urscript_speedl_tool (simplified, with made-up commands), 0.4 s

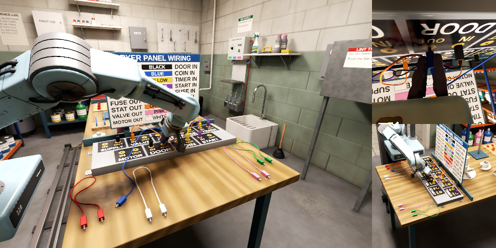R -87 300 628, -43 80 42, -71 -1 -71, 11. Base. Camera 358, 0 35 94, 100 -1 0

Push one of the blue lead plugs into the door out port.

speedl(in_tool([0.030, 0.000, 0.043, 0.00, 0.00, 0.00]), a=5)
rq_move(255)
set_base([0.000, 0.000, 0.000])
